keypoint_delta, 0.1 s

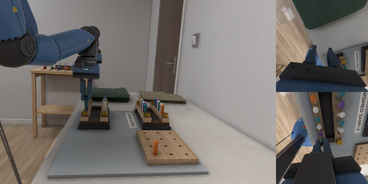R -187 169 752, 0 100 0, 99 0 15, 14. L -242 128 1070, 0 100 0, 93 0 -37, 38. Base. Camera 1067, 1 18 98, 100 -7 0

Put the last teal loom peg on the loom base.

R500509499513501502486501498 L500500500 B500500500
